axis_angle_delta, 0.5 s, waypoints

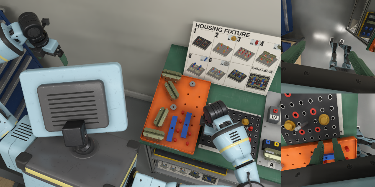R 415 -388 107, 0 0 -100, -99 -11 0, 22. L 413 293 361, 0 0 -100, 0 -100 0, 110. Base. Camera -37 -343 1294, 40 22 -89, 35 -93 -8

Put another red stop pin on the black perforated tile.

right position: -1.6 7.1 -3.8; rotation: 0.94 0.34 0.02 0.4
left position: 0.0 0.0 0.0
base: 0.0 0.0 0.0
